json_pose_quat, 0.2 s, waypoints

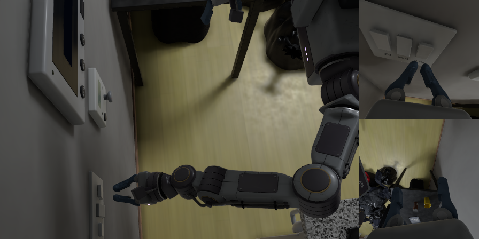R 310 9 1163, 0 1 -100, 93 38 1, 72. L 586 393 1001, 93 2 -37, 1 -100 -1, 7. Base. Camera 442 528 1899, -2 -33 -94, -100 7 -1
{"right": {"position": [0.310, 0.009, 1.163], "rotation": [0.002, -0.557, -0.830, -0.007], "gripper": 0.072}, "left": {"position": [0.586, 0.393, 1.001], "rotation": [0.007, -0.829, -0.004, -0.559], "gripper": 0.007}, "base": [0.000, 0.000, 0.000]}

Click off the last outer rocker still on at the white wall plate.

{"left": {"position": [0.536, 0.405, 1.031], "rotation": [0.004, -0.829, -0.002, -0.559], "gripper": 0.043}}
